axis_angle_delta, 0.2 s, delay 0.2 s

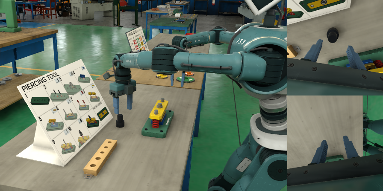R 378 -261 116, -1 0 -100, -100 -1 1, 40. L 564 59 81, -1 0 -100, -50 -87 0, 62. Base. Camera 205 1199 574, 22 -92 -34, -97 -24 3

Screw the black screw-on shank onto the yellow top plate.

right position: 0.0 0.0 0.0; rotation: -0.08 0.97 0.24 0.1
left position: 1.2 0.4 -2.9; rotation: 0.61 -0.79 0.00 0.5
base: 0.0 0.0 0.0
